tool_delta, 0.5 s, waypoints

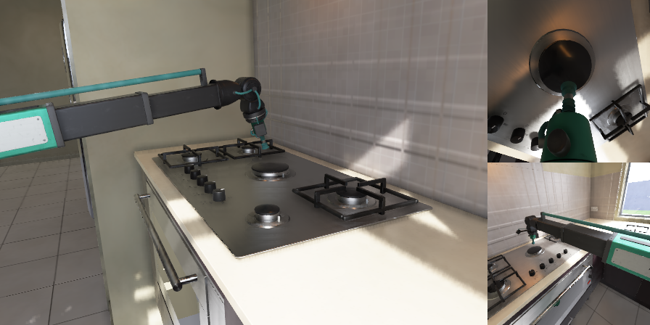R 59 244 1103, 27 95 15, 96 -28 5, 40. Camera 336, -1 25 97, 100 4 0

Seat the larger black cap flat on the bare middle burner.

R488475431462517500500
